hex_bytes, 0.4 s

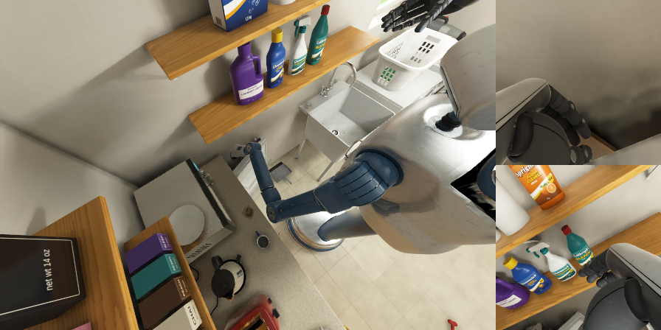R 543 372 749, -81 51 -28, -18 24 95, 136, tips 21 -16 175, 30 149 177, 6 149 178, -18 150 173, -40 147 146. L -187 1170 658, -13 99 -2, 89 10 -44, 9, tips 22 -51 177, 34 -81 178, 9 -81 177, -14 -57 93, -31 -55 85. Camera 2054, -9 89 44, 100 10 0

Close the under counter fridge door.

7FF7FF7FF8008008000008008008008008008008008008008008008008008008008D05EBA5D7F1807808EFF800800800800800800800800800800800800800800800
